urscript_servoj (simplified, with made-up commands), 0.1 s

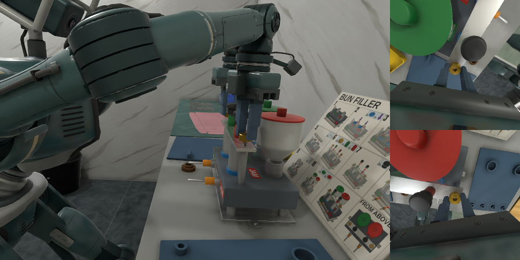R joints 113 25 -92 75 -72 104 -153, 510 -127 196, 0 -1 -100, 41 -91 1, 27. L joints 121 20 -105 73 -61 96 154, 509 104 196, -1 1 -100, -97 -24 0, 26. Torso joints 242. Base. Camera 394 -633 330, 2 97 -26, 100 -1 5
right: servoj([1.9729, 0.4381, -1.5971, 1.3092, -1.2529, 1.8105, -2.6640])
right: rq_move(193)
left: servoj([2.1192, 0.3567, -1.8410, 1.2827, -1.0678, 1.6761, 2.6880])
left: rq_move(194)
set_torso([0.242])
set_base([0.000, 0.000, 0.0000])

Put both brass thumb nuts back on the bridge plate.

right: servoj([1.9619, 0.4437, -1.5992, 1.3258, -1.2586, 1.7983, -2.6563])
right: rq_move(207)
left: servoj([2.1106, 0.3625, -1.8449, 1.2978, -1.0739, 1.6611, 2.6940])
left: rq_move(208)
